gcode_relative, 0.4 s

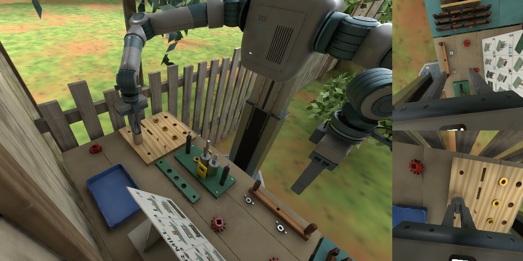R 595 -295 86, 0 0 -100, -100 0 0, 16. L 448 368 295, 0 0 -100, 100 0 0, 70. Base. Camera 869 351 683, -55 -51 -66, -73 68 9

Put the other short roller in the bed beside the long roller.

T1 G91 G1 X-8.6 Y26.3 Z39.6 A0.0 B0.0 C1.3 S0.0
T2 G91 G1 X0.3 Y-0.4 Z0.0
